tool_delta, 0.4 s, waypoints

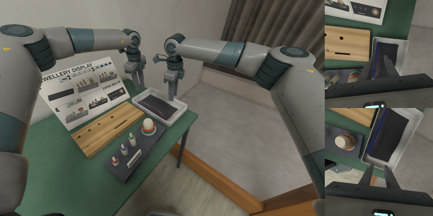R 57 404 526, 3 100 5, 43 -5 90, 38. L -133 404 616, 3 100 5, 43 -6 90, 38. Base. Head 7 43. Camera 567, 0 68 73, 100 0 0

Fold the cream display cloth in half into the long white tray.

R493512485506501492500 L494497484507502491500 B500500500
